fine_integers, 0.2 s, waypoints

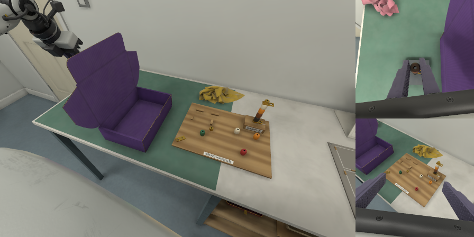R 396 -168 428, 57 52 -63, 61 -78 -10, 128. L 483 630 249, 44 12 -89, 26 -97 0, 22. Base. Head 27 47. Camera 141 36 555, 61 31 -73, 45 -89 0
39644,-16808,42779,-24343,-7783,-10961,12800,48319,63034,24883,-29700,-3914,-7169,2202,0,0,0,4699,8200

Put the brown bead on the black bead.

39724,-16718,42774,-24351,-7782,-10967,12800,47485,63904,21058,-29695,-3981,-7188,16,1,-2,-4,4678,8199
